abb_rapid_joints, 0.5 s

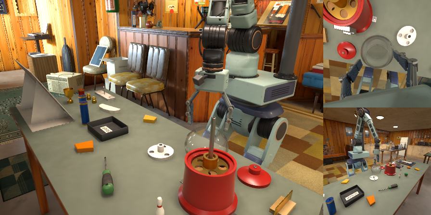R joints -9 19 16 136 -12 26 3, 331 131 145, 1 0 -100, 54 -84 1, 109. Torso joints 379. Base. Camera 864 665 486, -51 -78 -36, -84 55 0
MoveAbsJ [-9.3,18.8,15.8,136.3,-12.3,25.9,2.7], vmax, fine, tool0;
g_MoveTo 109.0;
Set_torso [379.4];
Set_base [0.0,0.0,0.0];

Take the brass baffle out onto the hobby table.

MoveAbsJ [-11.4,21.5,20.6,119.2,-11.8,40.9,7.0], vmax, fine, tool0;
Set_base [-0.1,0.0,0.0];
